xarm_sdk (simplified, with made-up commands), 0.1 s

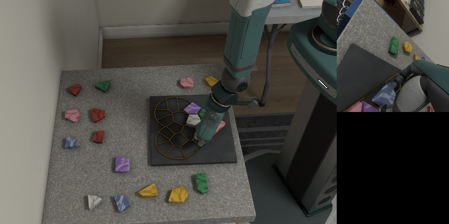R 444 -4 48, 1 -43 -90, 76 59 -28, 26, tips 15 18 124, 15 73 125, 7 44 63. Base. Camera 830 651 1063, -25 -59 -77, -92 39 0
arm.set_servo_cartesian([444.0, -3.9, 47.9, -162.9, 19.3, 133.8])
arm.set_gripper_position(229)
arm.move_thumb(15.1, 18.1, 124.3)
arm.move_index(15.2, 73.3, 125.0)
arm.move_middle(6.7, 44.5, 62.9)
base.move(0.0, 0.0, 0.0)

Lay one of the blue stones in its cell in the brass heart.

arm.set_servo_cartesian([443.8, -3.8, 41.4, -162.9, 19.4, 133.8])
arm.set_gripper_position(96)
arm.move_thumb(15.4, 27.6, 122.5)
arm.move_index(16.3, 63.4, 123.2)
arm.move_middle(6.7, 44.1, 63.1)
base.move(0.2, 0.0, 0.0)
